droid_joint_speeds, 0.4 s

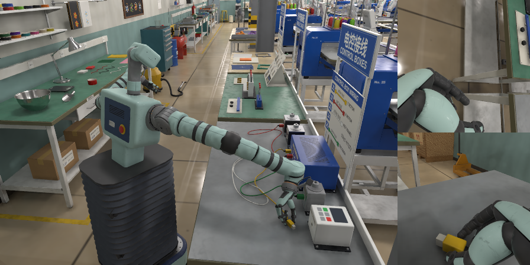R joints 30 86 -58 42 -140 113 -34, 185 -799 15, -24 -57 -79, -92 39 0, 11, tips 13 23 105, 13 57 105, 6 36 62. L joints 19 66 23 98 -114 100 -116, 498 399 226, 27 -93 -25, -51 -36 78, 16, tips 13 -19 104, 13 -60 105, 5 -37 62. Torso joints 197. Base. Camera -672 -1217 815, 62 66 -42, 72 -70 -3

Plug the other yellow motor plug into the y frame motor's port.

[0.00, 0.00, 0.00, 0.00, 0.00, 0.00, 0.00, 1.00, 0.000, 0.014, 0.000, 0.000, -0.015, 0.000, 0.000, 0.000, 0.000, 0.00, 0.00, 0.00, 0.00, 0.00, 0.00, 0.00, 0.80, 0.000, 0.000, 0.000, 0.000, 0.000, 0.000, 0.000, 0.000, 0.000, 0.000, 0.000, 0.000, 0.000]
